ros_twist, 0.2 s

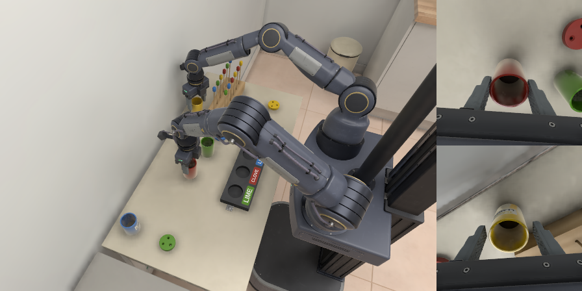R 654 -222 64, 0 0 -100, -42 -91 0, 70. L 547 99 88, 0 0 -100, 1 -100 0, 53. Base. Camera 252 635 1023, 19 -56 -80, -94 -35 2

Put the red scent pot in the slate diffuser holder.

right_twist: {linear: {x: 0.000, y: 0.000, z: 0.000}, angular: {x: 0.00, y: 0.00, z: 0.00}}
right_gripper: {position: 0.070}
left_twist: {linear: {x: -0.210, y: -0.094, z: 0.054}, angular: {x: 0.00, y: 0.00, z: -0.02}}
left_gripper: {position: 0.049}
cmd_vel: {linear: {x: 0.000, y: 0.000}, angular: {z: 0.00}}
